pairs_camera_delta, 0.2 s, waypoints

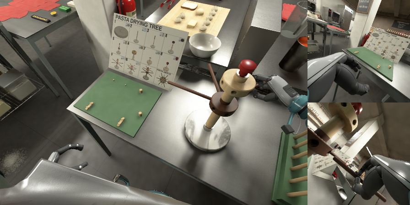R 369 -60 572, -38 -12 92, -31 -92 -24, 1, tips 18 34 106, 19 55 108, 7 45 63. L -270 199 563, 76 -4 65, 49 70 -52, 54, tips 15 -12 124, 21 -81 125, 4 -81 125. Base. Camera 634, 0 -59 -81

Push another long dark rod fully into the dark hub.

R: position x=-3 y=+1 z=-2 rotation rx=-0.5 ry=-1.5 rz=-2.0 grip=-1 thumb thumb_x=+0 thumb_y=+8 thumb_z=-4 index index_x=+2 index_y=-7 index_z=-4 middle middle_x=+0 middle_y=+0 middle_z=+0 | L: thumb thumb_x=+0 thumb_y=+0 thumb_z=+0 middle middle_x=+0 middle_y=+0 middle_z=+0
